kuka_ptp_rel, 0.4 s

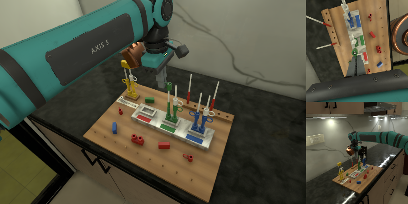R joints 22 11 79 -6 89 -96, 713 -294 216, -3 -10 -99, -96 28 0, 3. Camera 286 -381 587, 66 19 -72, 22 -97 -6

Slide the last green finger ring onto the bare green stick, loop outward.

PTP_REL {A1 -0.05, A2 0.08, A3 5.21, A4 -0.08, A5 -5.10, A6 0.61}
GRIP(0.0)
